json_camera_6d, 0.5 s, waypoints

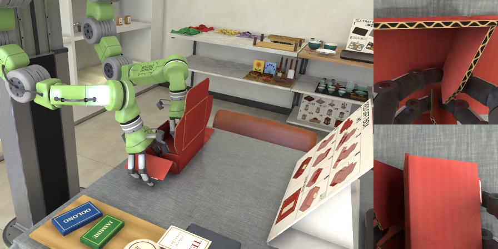R -94 138 951, 34 85 40, -42 52 -74, 95, tips 18 -64 146, 18 47 146, -18 26 129, -18 -64 143. L -10 51 1148, 10 93 35, 45 -36 82, 0, tips 20 15 146, 18 1 140, -18 -6 144, -18 10 145. Base. Camera 551, 6 -91 -42
{"right": {"position": [-0.094, 0.138, 0.951], "rotation": [0.840, -0.081, -0.536, -0.424, 0.520, -0.741], "gripper": 0.095, "thumb": [0.018, -0.064, 0.146], "index": [0.018, 0.047, 0.146], "middle": [-0.018, 0.026, 0.129], "ring": [-0.018, -0.064, 0.143]}, "left": {"position": [-0.010, 0.051, 1.148], "rotation": [-0.890, -0.073, 0.451, 0.445, -0.359, 0.820], "gripper": 0.000, "thumb": [0.020, 0.015, 0.146], "index": [0.018, 0.001, 0.140], "middle": [-0.018, -0.006, 0.144], "ring": [-0.018, 0.010, 0.145]}, "base": [0.000, 0.000, 0.000]}

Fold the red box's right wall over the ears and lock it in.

{"right": {"position": [-0.096, 0.134, 0.940], "rotation": [0.841, -0.073, -0.536, -0.426, 0.521, -0.739], "gripper": 0.087, "thumb": [0.019, -0.062, 0.149], "index": [0.018, 0.048, 0.147], "middle": [-0.018, 0.025, 0.128], "ring": [-0.018, -0.064, 0.143]}, "left": {"position": [-0.013, 0.060, 1.153], "rotation": [-0.891, -0.084, 0.446, 0.445, -0.350, 0.824], "gripper": 0.000, "thumb": [0.020, -0.007, 0.136], "index": [0.018, 0.019, 0.129], "middle": [-0.018, 0.009, 0.137], "ring": [-0.018, -0.010, 0.136]}, "base": [0.000, 0.000, 0.000]}
